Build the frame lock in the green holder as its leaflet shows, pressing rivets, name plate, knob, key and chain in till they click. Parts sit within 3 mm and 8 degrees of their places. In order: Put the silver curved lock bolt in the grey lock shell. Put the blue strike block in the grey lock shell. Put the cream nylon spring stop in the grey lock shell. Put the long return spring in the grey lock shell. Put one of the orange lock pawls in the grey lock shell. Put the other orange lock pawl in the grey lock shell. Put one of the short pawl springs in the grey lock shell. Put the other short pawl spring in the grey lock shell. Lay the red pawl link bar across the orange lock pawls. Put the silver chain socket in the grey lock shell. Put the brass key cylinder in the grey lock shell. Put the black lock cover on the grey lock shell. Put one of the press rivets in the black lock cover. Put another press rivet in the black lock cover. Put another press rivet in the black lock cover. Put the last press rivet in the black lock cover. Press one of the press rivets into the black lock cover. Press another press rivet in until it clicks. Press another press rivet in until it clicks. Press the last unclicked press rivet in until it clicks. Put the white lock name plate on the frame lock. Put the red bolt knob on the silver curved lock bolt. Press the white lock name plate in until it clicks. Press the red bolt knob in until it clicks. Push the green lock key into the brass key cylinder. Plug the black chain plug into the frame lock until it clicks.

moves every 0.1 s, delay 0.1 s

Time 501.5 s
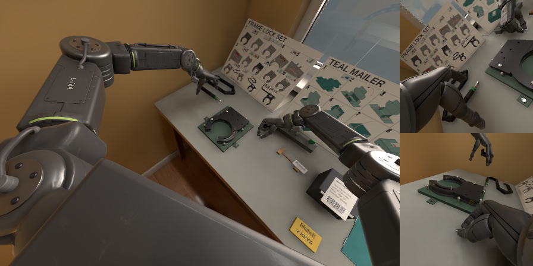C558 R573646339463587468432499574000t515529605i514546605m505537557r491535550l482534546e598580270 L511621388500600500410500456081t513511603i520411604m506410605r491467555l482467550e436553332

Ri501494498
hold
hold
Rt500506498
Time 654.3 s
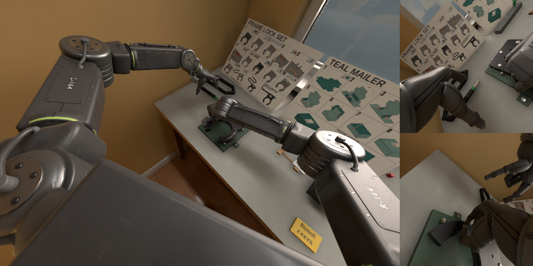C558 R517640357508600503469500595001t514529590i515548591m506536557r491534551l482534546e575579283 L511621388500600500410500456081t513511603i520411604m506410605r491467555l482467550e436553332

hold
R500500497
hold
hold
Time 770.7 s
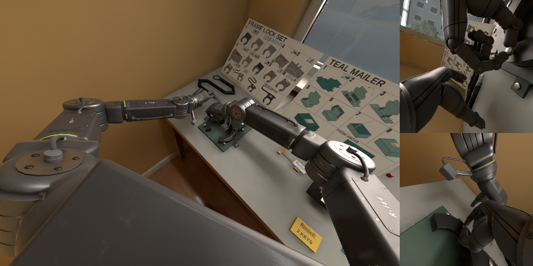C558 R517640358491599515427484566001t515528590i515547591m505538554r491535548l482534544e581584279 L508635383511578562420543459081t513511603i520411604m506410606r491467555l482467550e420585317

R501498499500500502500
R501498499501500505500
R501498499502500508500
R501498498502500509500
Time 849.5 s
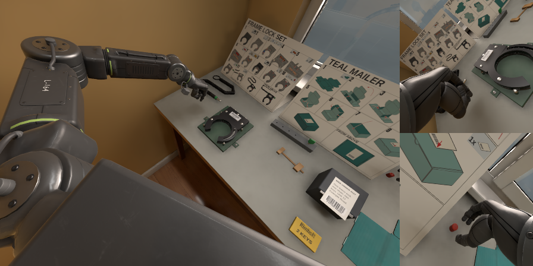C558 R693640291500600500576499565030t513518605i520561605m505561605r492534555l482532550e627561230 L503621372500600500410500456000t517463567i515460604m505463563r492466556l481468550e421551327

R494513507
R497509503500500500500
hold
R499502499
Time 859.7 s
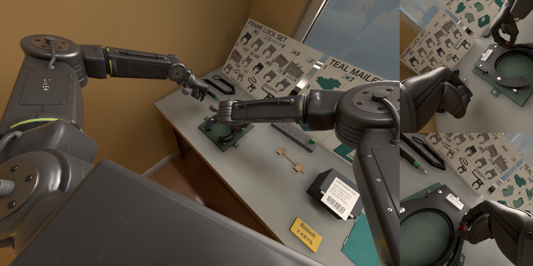C558 R542634342500600500576500565007t512528604i520546604m504550604r492536547l482535542e576551289 L503621372500600500410500456000t517463567i515460604m505463563r492466556l481468550e422550327

hold
R500500498
Rt501513495i499495498m501493497
R502499497t500510497i499496499m501494498
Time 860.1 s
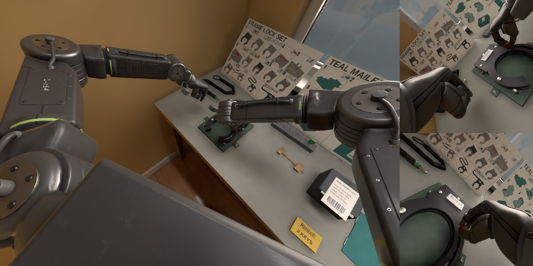C558 R541634342500600500576500565007t512529604i520546604m504550604r492536547l482535542e576551289 L503621372500600500410500456000t517463567i515460604m505463563r492466556l481468550e422550327

R502499498
R503499499
Ri499495498
R502499500
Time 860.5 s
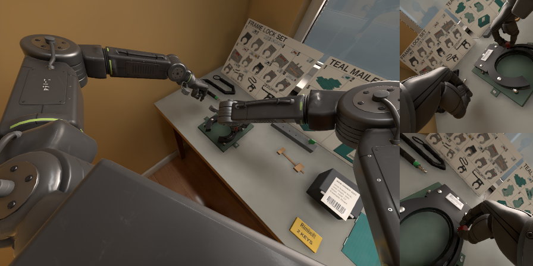C558 R542634342500600500576500565008t512528604i520547605m506551605r492536547l482535542e577551288 L503621372500600500410500456000t517463567i515460604m505463563r492466556l481468550e422550327

R501499500
R500499501
R499500500
hold
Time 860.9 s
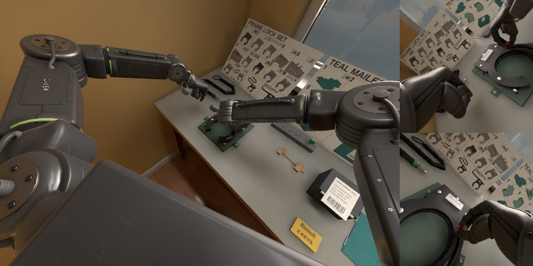C558 R542634343500600500576500565008t512528605i520546605m506550605r492536547l482535542e577551288 L503621372500600500410500456000t517463567i515460604m505463563r492466556l481468550e422550327

R499500498
hold
R500500497
hold
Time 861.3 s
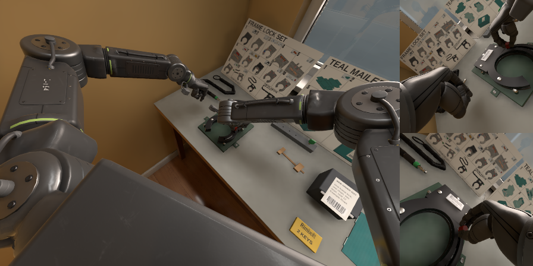C558 R541634343500600500576500565008t512528605i520546605m506550605r492536547l482535542e576551289 L503621372500600500410500456000t517463567i515460604m505463563r492466556l481468550e422550327

hold
R501499499
R501499499
hold
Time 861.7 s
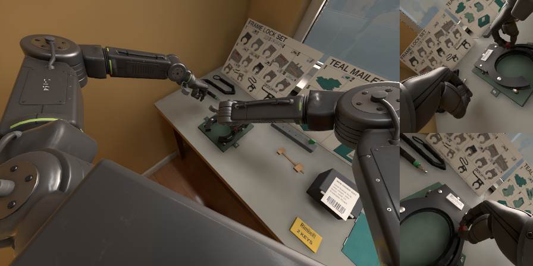C558 R541634342500600500576500565008t512528605i520546605m506550605r492536547l482535542e576551289 L503621372500600500410500456000t517463567i515460604m505463563r492466556l481468550e422550327

hold
R501501499t502511496i499497499m499494497
R501502499
hold
R500501498
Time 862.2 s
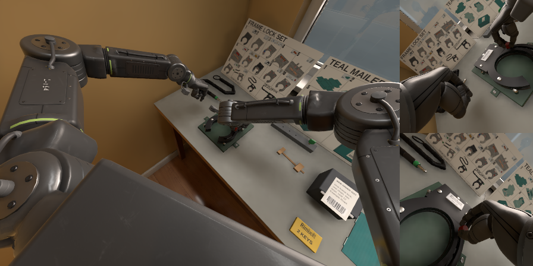C558 R542635342500600500576500565008t513528604i520547605m505550604r492536547l482535542e576551289 L503621372500600500410500456000t517463567i515460604m505463563r492466556l481468550e422550327

hold
hold
Rt499510497i499495498
hold
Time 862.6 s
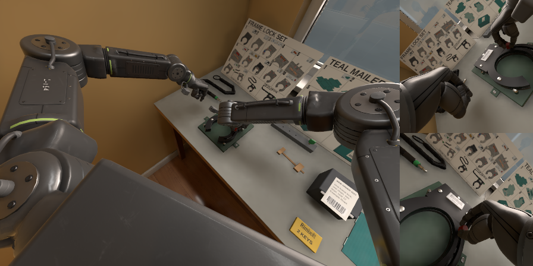C558 R542635342500600500576500565008t513528604i520547605m505550604r492536547l482535542e576552289 L503621372500600500410500456000t517463567i515460604m505463563r492466556l481468550e422550327

Rt500505499i500497499m500497499
Rt501500500i500501500m500499500
Rt501499500i500502500m500501500
Rt500499500i500502500m500502500
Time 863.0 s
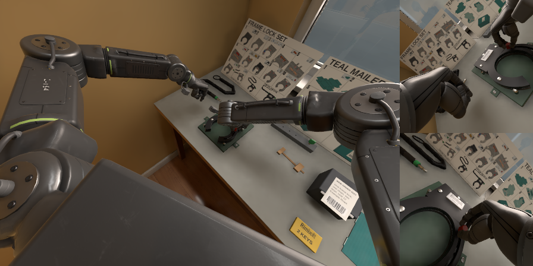C558 R542635342500600500576500565010t513527604i520548605m504551605r492536547l482535542e576552289 L503621372500600500410500456000t517463567i515460604m505463563r492466556l481468550e422550327

Rt500498500i500502500m500503500
Rt500498500i500503500m500503500
Rt500495500i500507500m500505500r500500501l500499503
Rt500496500i500507500m500503500r500498505
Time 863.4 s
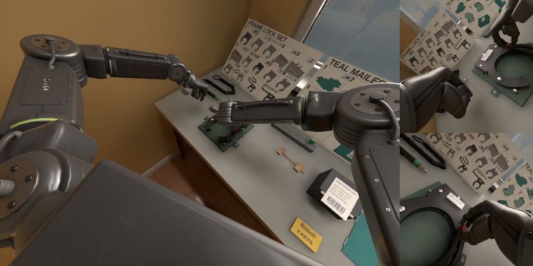C558 R541635342500600500576500565015t513525604i520551605m505554605r492536547l482535542e576552289 L503621372500600500410500456000t517463567i515460604m505463563r492466556l481468550e422550327

Rm501502501r500499504l500498505
Rl500499502
R501498499m501501500r500500502l500500501
R501495499l501500501
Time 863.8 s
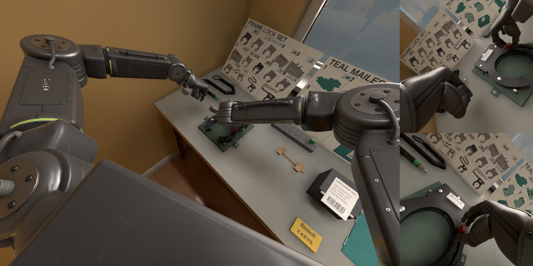C558 R542635342500600500576500565023t513521604i520557605m505557605r492535551l482533547e576552289 L503621372500600500410500456000t517463567i515460604m505463563r492466556l481468550e422550327

R502489497
R505481494r500500502e505483498
R508479490l500500501e506476497
R510483487l500500501e506474496
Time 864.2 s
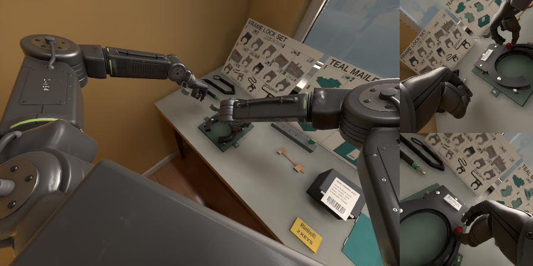C558 R542631341500600500576500565023t513521604i520557605m506557605r492534553l482533548e577549288 L503621372500600500410500456000t517463567i515460604m505463563r492466556l481468550e422550327

R509489487r500500501l500500501
R506494492r500500501l500500502
hold
hold
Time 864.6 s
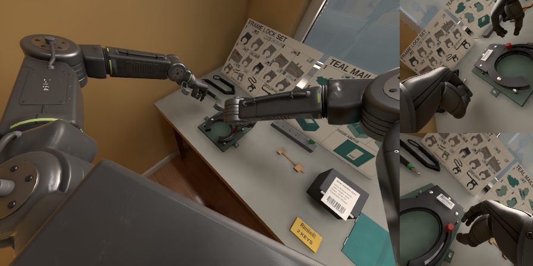C558 R545627338500600500576500565023t513521604i520557605m506557605r492534555l482533550e580542287 L503621372500600500410500456000t517463567i515460604m505463563r492466556l481468550e422550327

hold
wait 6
R505497498499497499500
R511495497498494498500
R519493496497489497500
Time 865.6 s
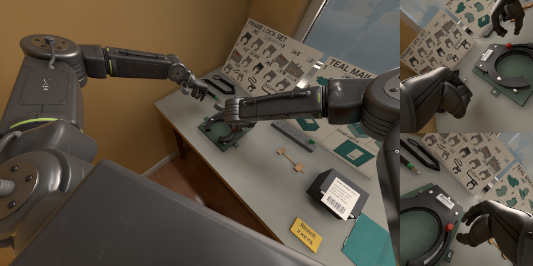C558 R545627338500600499576500565023t513521604i520557605m506557605r492534555l482533550e580542287 L503621372500600500410500456000t517463567i515460604m505463563r492466556l481468550e422550327

R524493496496486496500 L502498498
R529493495495483495500 L508496497500497499500
R532494495495481493500 L517494495501494499500
R534496494495480493500e528497484 L527496491501490498500
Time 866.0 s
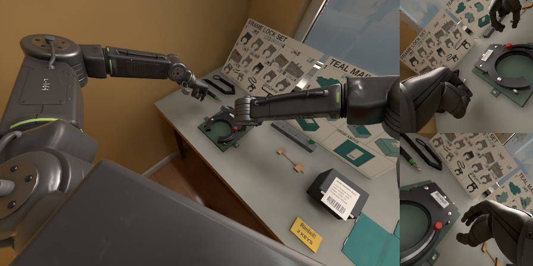C558 R552625337505600496565500576023t513521604i520557605m506557605r492534555l482533550e586539284 L504621372500600500410500456000t517463567i515460604m505463563r492466556l481468550e423550327

R534497494495480492500e528498483 L536501489502487497500
R535497494496480492500 L543508487502484497500
R535497494496480492500e526497481 L549513486503482496500
R534497494497480492500e529502478 L551516485503481496500
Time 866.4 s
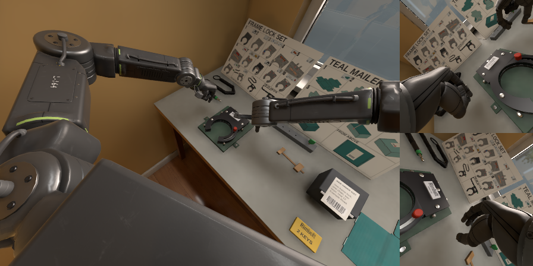C558 R564624336516598492546500589023t513521604i520557605m506557605r492534555l482533550e595537278 L514621369502600501417503444000t517463567i515460604m505463563r492466556l481468550e429550330

R534498493497480492500e531507476 L551517485504481496500
R534498493498480492500e531509474 L549516485504482496500
R534499493498480492500e530511473 L544515487504484497500
R532500494499481492500e527511473 L537513489503486497500
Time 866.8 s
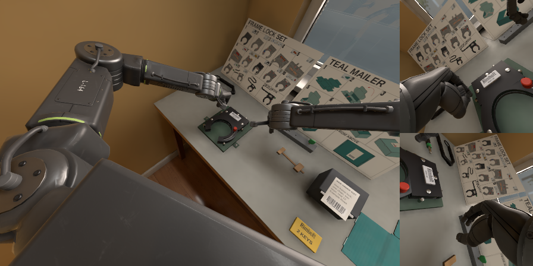C558 R576623334526596494524500597023t513521604i520557605m506557605r492534555l482533550e605538270 L531627365505600505431507428000t517463567i515459604m505463563r492466556l481468550e443558333

R528502494499483492500e523513476 L529511490503489498500
R523504495500486494500e518513480 L521508493502492498500
R518505495500488495500e513512485 L514505495502494499500
R513504497500491496500e510511488 L507503497
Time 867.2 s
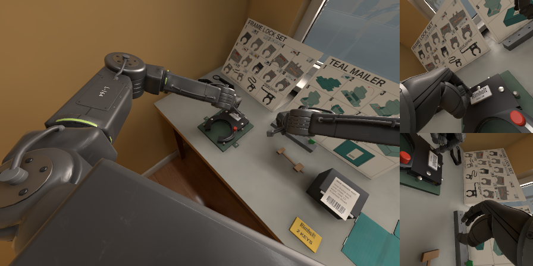C558 R586624333535593499503500600023t513521604i520557605m506557605r492534555l482533550e613542262 L542631362507599509442511419000t517463567i515459604m505463563r492466556l481468550e453564334

R508503498500494497500e507510492 L503501498
hold
R502500499
hold
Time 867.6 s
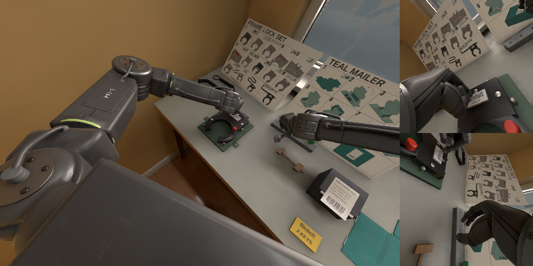C558 R590625332539592502495500600023t513521604i520557605m506557605r492534555l482533550e616545258 L544632361507599510445512418000t517463567i515459604m505463563r492466556l481468550e456565334

hold
R499499499
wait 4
R498499499
hold
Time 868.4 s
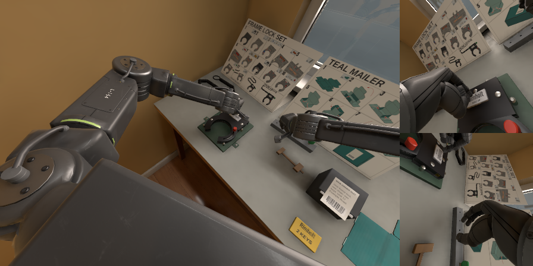C558 R590625332539592502495500600023t513521604i520557605m506557605r492534555l482533550e616545258 L544632361507599510445512418000t517463567i515459604m505463563r492466556l481468550e456565334

hold
R499500500
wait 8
L499503499
L499506500
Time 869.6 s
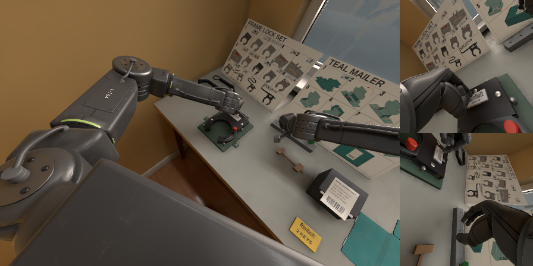C558 R589626332539592502495500600023t513521604i520557605m506557605r492534555l482533550e616545258 L544632361507599510445512418000t517463567i515459604m505463563r492466556l481468550e456565334

L499508500
L499508500
L499508499
L499508498
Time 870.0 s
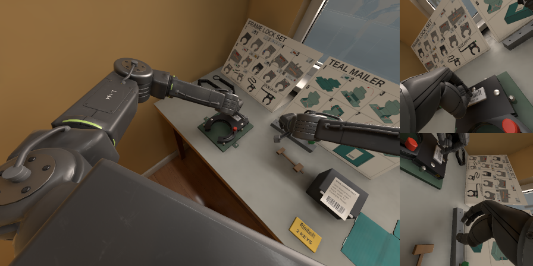C558 R589626332539592502495500600023t513521604i520557605m506557605r492534555l482533550e616545258 L544634362507599510445512418000t517463567i515459604m505463563r492466556l481468550e456567333

L499508498
L499509498i499497501
L499512498
L499515498
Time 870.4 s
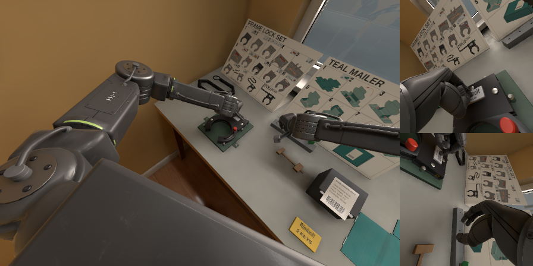C558 R590625332539592502495500600023t513521604i520557605m506557605r492534555l482533550e616545259 L544636362507599511445513418000t517463567i515460604m505463563r492466556l481468550e457568333

L498517499i499498501
L498520498
Li500499500
L498520498i499500500
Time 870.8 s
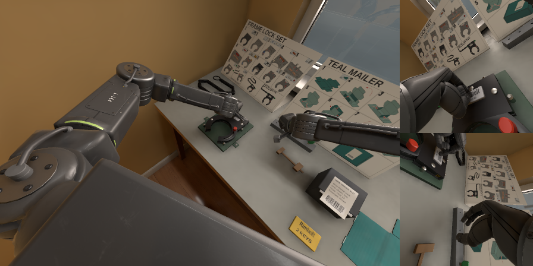C558 R586624330539592502495500600023t513521604i520557605m506557605r492534555l482533550e612545257 L541635360508599512445514418000t517463567i515461604m505463563r492466556l481468550e454568331

Li500499500
hold
Li500499500
Li500498501
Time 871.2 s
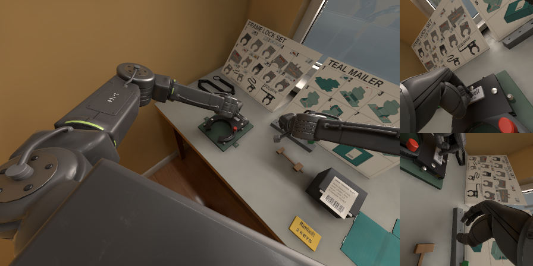C558 R586624331539592502495500600023t513521604i520557605m506557605r492534555l482533550e613545257 L541636360509599512445515418000t517463567i515462604m505463563r492466556l481468550e454569331

hold
Li499497501
Li500499500
hold
L498517498
L498512498
L498504497498501502500
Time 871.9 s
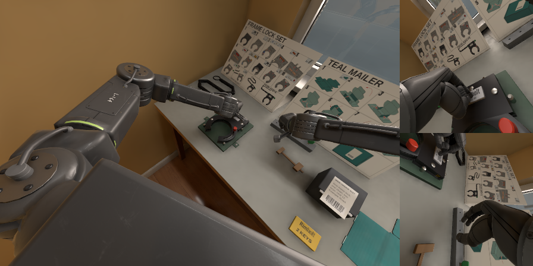C558 R586624330539592502495500600023t513521604i520557605m506557605r492534555l482533550e612545257 L541636360509599512445515418000t517463567i515462604m505463563r492466556l481468550e454569331

L498493497
L497485489i499498501
L495481475i499498501e495488503
L493483462
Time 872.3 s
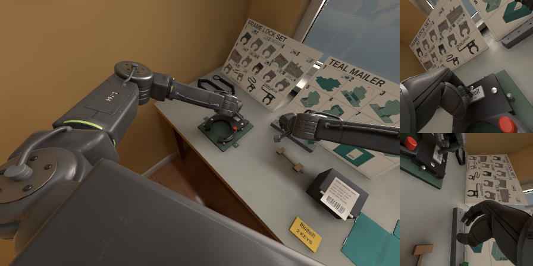C558 R590626333539592502495500600023t513521604i520557605m506557605r492534555l482533550e616545258 L544635361507599510444512418000t517463567i515462604m505463563r492466556l481468550e456568333

L493490458i500499500
L494495462
L494499468
L496501476i500501500
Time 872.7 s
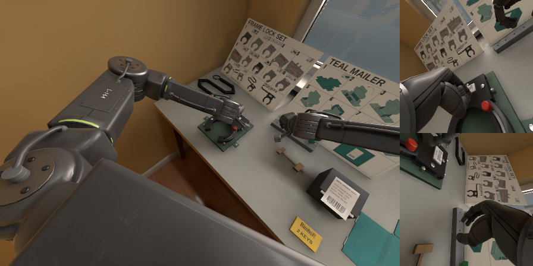C558 R590625332539592502495500600023t513521604i520557605m506557605r492534555l482533550e616545258 L542630349507599510444513418000t517463567i515460604m505463563r492466556l481468550e453566334

L497503485i500502500
L498505492i500501500
L499507496i500499500
L499509498
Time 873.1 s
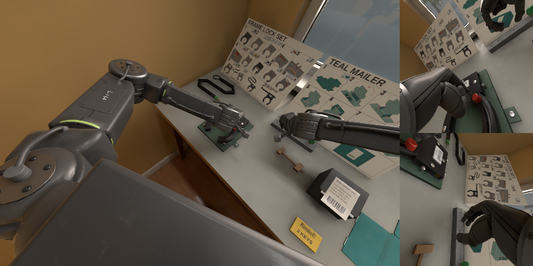C558 R590625332539592502495500600023t513521604i520557605m506557605r492534555l482533550e616545258 L541631343507599510444512418000t517463567i515461604m505463563r492466556l481468550e453567333

L499509499
L499508499
L498510499i500498501
L498513499e504504499
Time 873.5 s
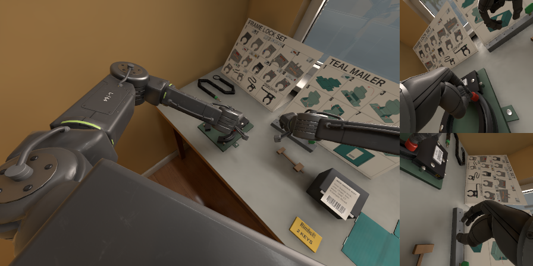C558 R590625332539592502495500600023t513521604i520557605m506557605r492534555l482533550e616545258 L541633342507599510444513418000t517463567i515461604m505463563r492466556l481468550e453569333

R500500500 L498515499
L498516499i499498501
hold
hold
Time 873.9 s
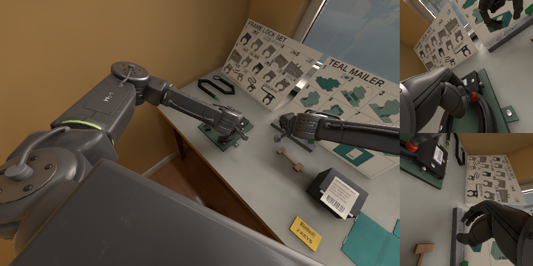C558 R586624330539592502495500600023t513521604i520557605m506557605r492534555l482533550e613544257 L538632340508599511444514418000t517463567i515461604m505463563r492466556l481468550e450568331

L497516499
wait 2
L498513499i499497501
L498510499
L498507500i499496501
L498504500
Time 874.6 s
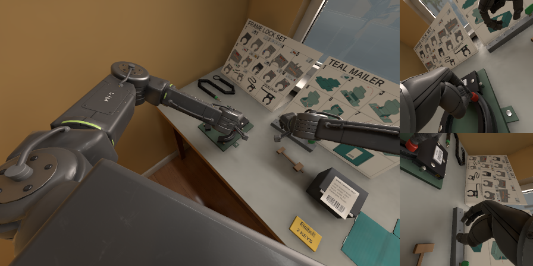C558 R586624330539592502495500600023t513521604i520557605m506557605r492534555l482533550e612544257 L538632341508599511444514418000t517463567i515462604m505463563r492466556l481468550e450568331

L499500501
L499497501i499497501
L499495500
L499492500i499496501
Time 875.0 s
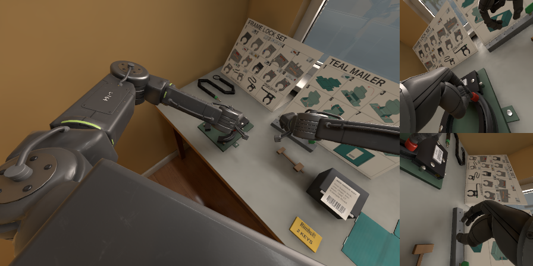C558 R590625333539592502495500600023t513521604i520557605m506557605r492534555l482533550e616545259 L541633343507599510444512418000t517463567i515462604m505463563r492466556l481468550e453568333

L499488499i500498501
L499485499
L500485499i500499500
L500487499
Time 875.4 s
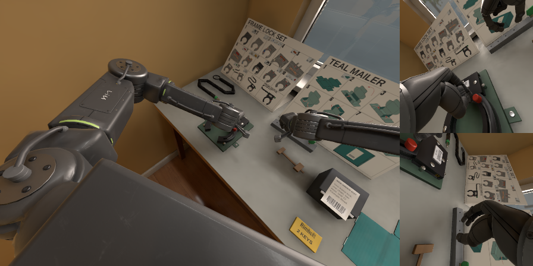C558 R590625332539592502495500600023t513521604i520557605m506557605r492534555l482533550e616545258 L541629343507599510444512418000t517463567i515459605m505463563r492466556l481468550e453567333

hold
hold
hold
hold
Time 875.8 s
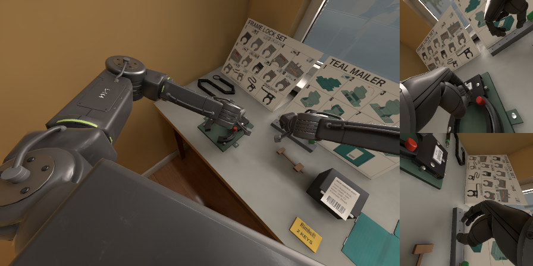C558 R590625332539592502495500600023t513521604i520557605m506557605r492534555l482533550e616545258 L541626343507599510444512418000t517463567i515459604m505463563r492466556l481468550e452565334

hold
Lt500500502i500498501
Lt499502515i499486504m499500510
Lt497516532i501469503m499490528
Lt496536534i502460500m499463540
Lt496544521i505466497m501451531l501500500
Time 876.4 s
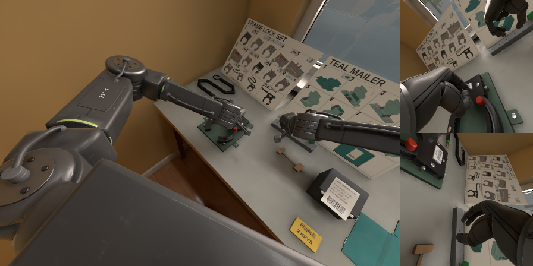C558 R590625332539592502495500600023t513521604i520557605m506557605r492534555l482533550e616545258 L541626343507599510444512418007t516469591i514439608m504460582r492466556l481468550e452565334

Lt498531506i505480496m501458514
Lt499517498m501477501
Lt500507498
Lt500504499m500497500
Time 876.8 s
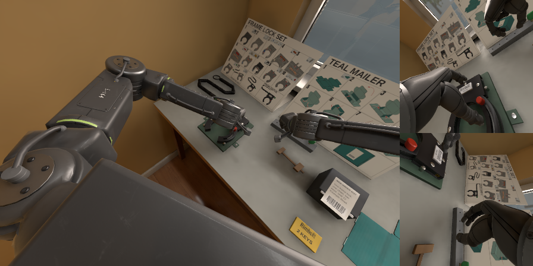C558 R590625332539592502495500600023t513521604i520557605m506557605r492534555l482533550e616545258 L541626343507599510444512418081t513508604i519414605m505412605r492466556l482468550e452565334

hold
Rt499497501i499504502m499498499
Rt500488502i498514503m499487490
Rt500478501i496524501m499479474
Rt500473498i494526497m500484468
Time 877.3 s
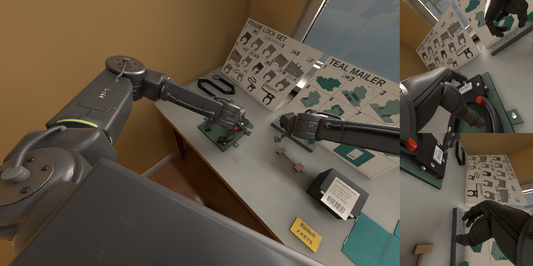C558 R590625332539592502495500600031t512514606i519567608m505549599r492534555l482533550e616545258 L541626343507599510444512418081t513511603i520414605m505410605r492466556l482468550e452565334

Rt500479497m501493473
Ri496509497m501499482
hold
hold
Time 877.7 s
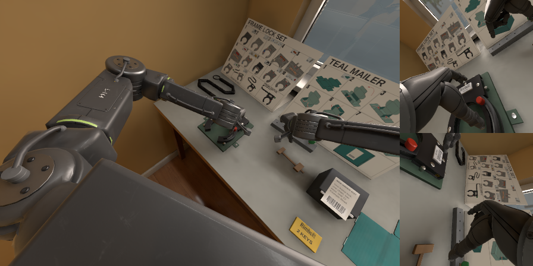C558 R590625332539592502495500600060t513490604i513589604m505537565r492534555l482533550e616545258 L541626343507599510444512418081t513511603i520414605m505410605r492466556l482468550e452565334

hold
R500499499500499500500t500503501i500499500 L499498501t500498501i500499500m500501500
R504497498500497499500t500510501i500494501 L496496508t500489501i500505500m500506500
R509495497501493497500t500515501i500489501e507502489 L493493518499501501500t500484501i500511500m500512500e492490501
R516494496501489495500t500513500i500485501e512504482 L488494530499503501500i500511500m500511500e487488501
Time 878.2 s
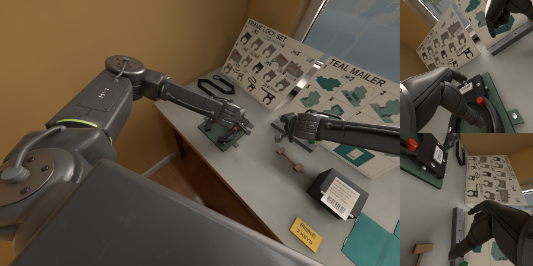C558 R590625332539592502494500600056t513493604i513587604m505537563r492534555l482533550e616545258 L541626343507599510444512418081t512508604i519415605m505412605r492466556l482468550e452565334

R523495495501486494500t500510500i500486501e514504477 L485497541498504501500t500489500i500510500m500511500e485486501
R529497494502483493500t500511500i500487500e515504472 L481501549498505501500t500488500i500511500m500512500
R532499493502481492500t500507500i500495500m500500499e516508468 L479504556498505501500t500488500i500511500m500512500
R534502493503480492500t500502500e515511467 L478505559498505502500t500495500i500510500m500512500
